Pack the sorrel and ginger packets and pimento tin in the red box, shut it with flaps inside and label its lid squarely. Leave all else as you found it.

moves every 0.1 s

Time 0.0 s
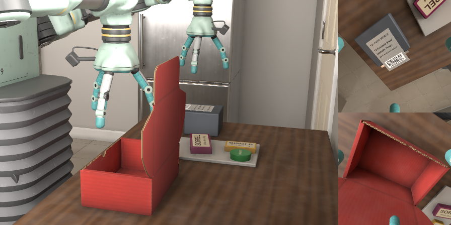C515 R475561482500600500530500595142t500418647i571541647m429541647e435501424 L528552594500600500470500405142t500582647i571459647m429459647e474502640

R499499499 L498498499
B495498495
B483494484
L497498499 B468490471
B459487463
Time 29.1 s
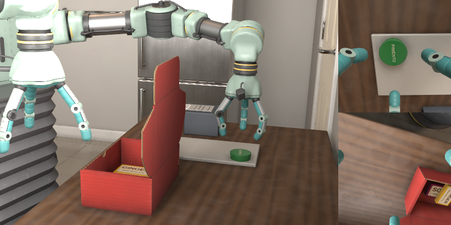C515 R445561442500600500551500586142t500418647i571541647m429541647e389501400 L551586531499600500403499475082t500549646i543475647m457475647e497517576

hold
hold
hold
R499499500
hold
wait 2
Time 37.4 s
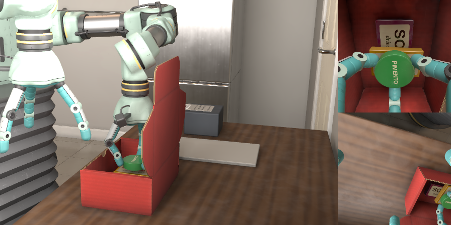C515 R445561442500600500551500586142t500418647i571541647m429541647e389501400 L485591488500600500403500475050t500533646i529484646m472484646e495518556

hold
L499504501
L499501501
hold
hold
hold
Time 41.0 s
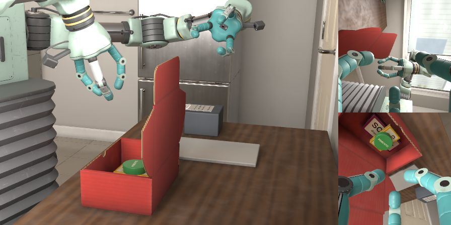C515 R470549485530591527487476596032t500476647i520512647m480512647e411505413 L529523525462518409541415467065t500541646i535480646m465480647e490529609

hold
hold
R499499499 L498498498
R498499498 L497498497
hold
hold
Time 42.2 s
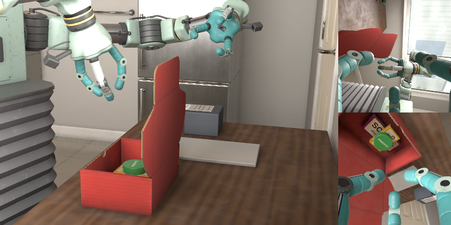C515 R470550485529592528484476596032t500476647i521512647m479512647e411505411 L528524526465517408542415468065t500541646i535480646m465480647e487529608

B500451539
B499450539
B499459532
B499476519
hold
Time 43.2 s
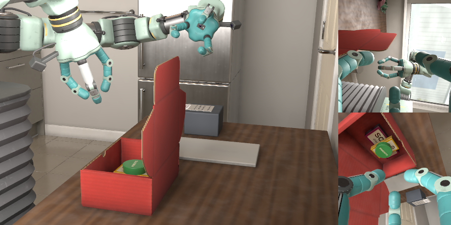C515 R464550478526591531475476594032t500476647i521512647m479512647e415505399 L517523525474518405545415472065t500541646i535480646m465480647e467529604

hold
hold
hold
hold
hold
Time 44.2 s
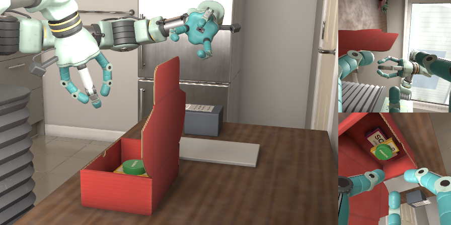C515 R464553478526591531475476594032t500476647i521512647m479512647e415507399 L517526525474518405545415472065t500541646i535480646m465480647e467530603

R499530500e501533501 L498530499e502532496
R499528500e501531501 L498527499e502531496
R498521500e501524501 L498520499e502524496
R498511499e501515501
hold
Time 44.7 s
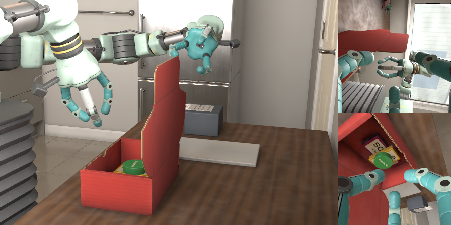C515 R464562478526591531475476594032t500476647i521512647m479512647e415517399 L517535525474518405545415472065t500541646i535480646m465480647e467541603

hold
hold
hold
R499512500 L494500488t500493500i494504500m506504500
R499524500 L490500477t500488500i490506500m510506500
R499539501 L485501463t500488500i490506500m510506500
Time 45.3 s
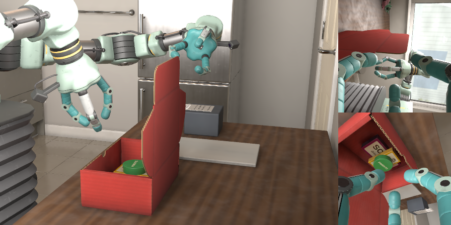C515 R464566478526591531475476594032t500476647i521512647m479512647e415519399 L516536521474518405545415472050t500532646i529483647m471483647e467542603

R500546502 L483502456500501499500t500489500i490506500m510506500
R500545505 L484503457t500497499i496502499m505503499
R501541508 L486503462t500498500i498501500m502501500
R501535511 L488504467t500497499i497502499m503502499
R501532512 L489504471t500492498i491505497m509505497
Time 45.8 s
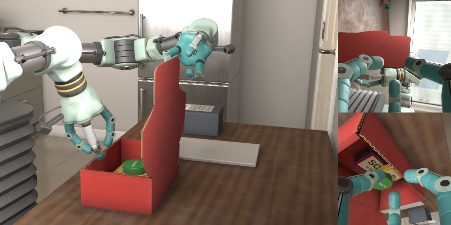C515 R465582480526591531475475594032t500476647i521512647m479512647e417530399 L511537507474518405544415472033t500524646i522488646m479488646e469544600

R501528511 L490503474t500499500i499500500m501501500
R500522509 L492502478t500496499i494503498m506504498
R500515506 L494501484t500503502i503498502m496498502
hold
hold
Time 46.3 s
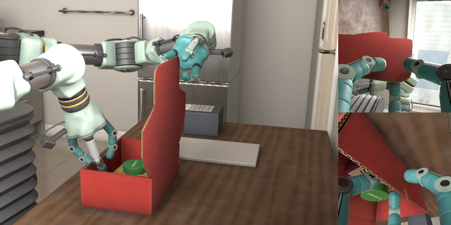C515 R466589483526591531474476594032t500476647i521512647m479512647e420535402 L509539500474518405544415472028t500523646i519489646m481489646e470546597

hold
hold
Rt500505500i497498500m503498500 Lt500495500i497502500m504502500
Ri496498500m504498500 Li496502500
Rt500505500i496498500m504498500 Lt500494500i496502500m505502500
Rt500505500i496498500m504498500 Lt500494500i496503500m505502500
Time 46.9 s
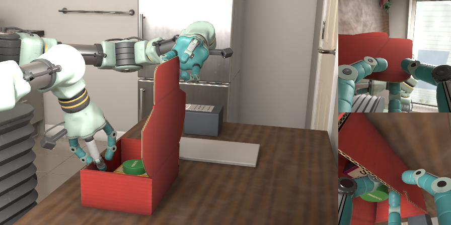C515 R466590483526591531474476594023t500481647i517510647m483510647e420536402 L509539500474518405544415472022t500518647i517490647m483490647e470546597

Rt500505500i496498500m504498500 Lt500495500i496503500m504502500
Rt500505500i496497500m504497500 Lt500494500i496503500m504503500
Rt500505500i496497500m504497500 Lt500494500i496502500m505503500
Rt500505500i496497500m504497500 Lt500495500i495502500
Rt500505500i495498500m505498500 Lt500494500i495502500m505503500
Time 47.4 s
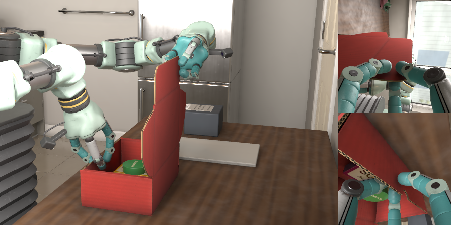C515 R466590483526591531475476594009t500489647i512506647m488506647e420536402 L509539500474518405544415472008t500510647i511493647m489494647e470546597

Rt500505500i495498500m505498500 Lt500494500i495503500m505503500
Rt500505500i499500500m505498500 Li495503500m501500500
Rt500505499m505497499 Li495503500m500500499
Rm505497499 L498499499t500496498i498501499m504503498
Rt500509495i487492493m511494493 Lt500488493i489507492m515509491
Rt500517489i476486484m520488484 Lt500480488i479513483m526515483
Rt500523484i469482476m527484476 Lt500475483i473516476m531518475
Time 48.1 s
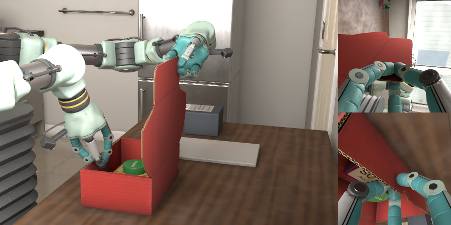C515 R466590483526591531474476594000t500494646i509506647m494503646e420536402 L509539500474518405544415472000t500505647i506496646m491495647e470546597

L497499500499500499500
R498498500 L494499501498502491500i474515478
R497498500 L489500502496505481500
L484501503494508467500
L479503504492511457500
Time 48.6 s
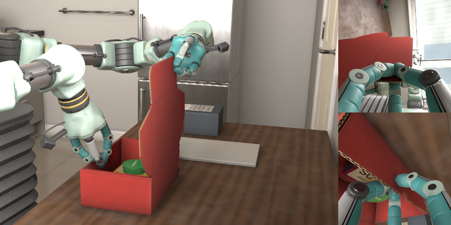C515 R465590484526591531474475594000t500495646i509505646m495503646e420536402 L507539501473518406530408474000t500505647i505496645m491495647e469547598

L477506505492512449500e494502511
L477510505493512446500
L479514504495511444500
R499498499 L481517503497510444500
L484520503499509444500
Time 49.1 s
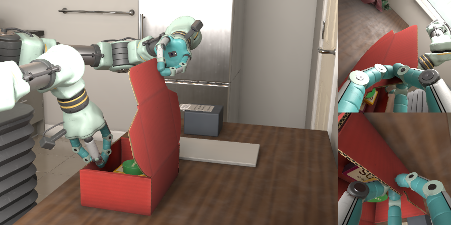C515 R465590484526591531474476594000t500495646i509505646m495503646e420536402 L499541503475527407463409483000t500504646i502494645m487505646e466547604

L486522502500507444500m534507477
L489525501500505444500
L492527500500503444500t500479486i479519480m533499481
L496530499498501445500t500480486
L500533498496499446500m532494483
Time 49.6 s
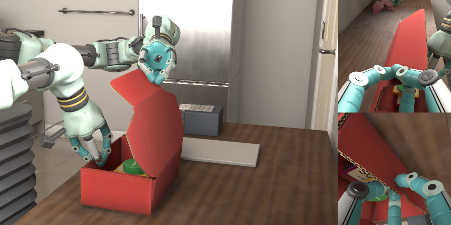C515 R465589484527591531474476594000t500495646i509505646m494503646e420536402 L494547504493537407411456489005t500502645i501492644m488519641e461549612

L504536497493499447500
L508540496492498449500
L510541496493499455500
L511538497494498463500e486525507
L507531497497499477500m540497479
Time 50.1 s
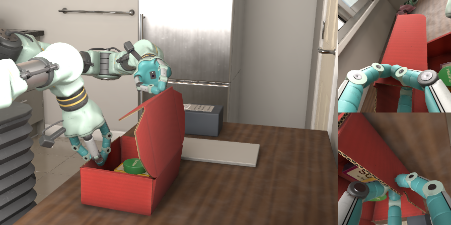C515 R465589484527591531474476593000t500495646i509506646m495503646e420536402 L497555503516519403403523488002t500501644i505492646m482505648e453557618

L504523498501499490500i475520478m541501476
L500510498504500506500
L495500500507500521500i473518477m536514472
L493492501511501536500m536515472
Rt500517490i477486484m520488485 L493486501514500547500
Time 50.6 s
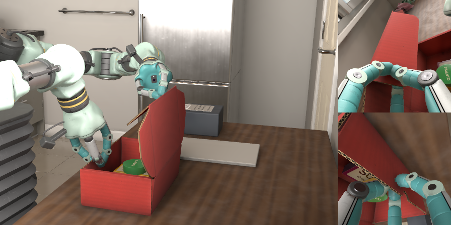C515 R465589484526591531474476594000t500495646i509505646m495503646e420536402 L497556503513524404401511490000t500501644i507494646m486497649e453557619

Rt500516490i479487485m519489486 L495482500514500553500
L496480500513500556500
Rt500516490 L498481500510501552500
L499483500507501545500
L499488499504501531500
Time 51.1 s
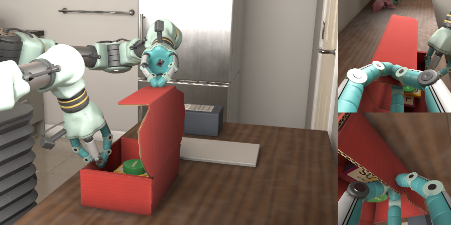C515 R465590483526591531474475594000t500494646i509506647m494503646e420536402 L496549503491538408413452489000t500501644i507494646m486498649e461549612

hold
hold
hold
hold
hold
Rt500513492i481489487m516491488 Lt500485489i476516480m531514477
